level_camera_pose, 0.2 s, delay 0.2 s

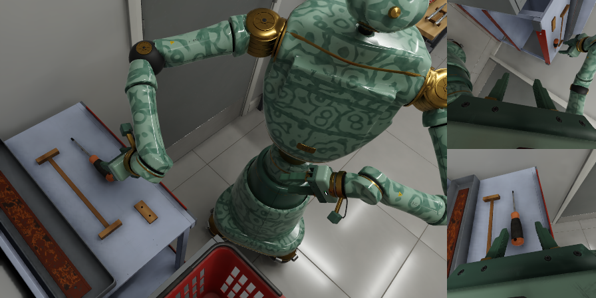R -180 837 527, -56 69 46, 65 2 76, 56. L 295 801 466, -74 60 29, -59 -80 12, 50. Base. Camera 1838, 12 81 57, 99 -14 0
R455709382444569546565502576056 L574700366426560529441420512050 B500500500

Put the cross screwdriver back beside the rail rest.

R464697384444568547565501576056
